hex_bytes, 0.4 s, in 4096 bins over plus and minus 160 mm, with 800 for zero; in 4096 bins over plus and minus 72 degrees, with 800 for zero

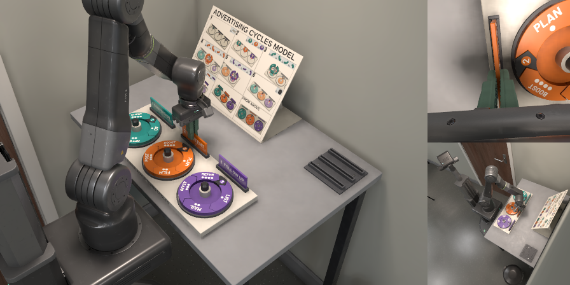R -68 971 1082, 0 100 0, -77 0 -63, 4. Base. Camera 1040, 0 68 73, 100 0 0

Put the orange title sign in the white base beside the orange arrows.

8027FD7E0800800800CD5800800800
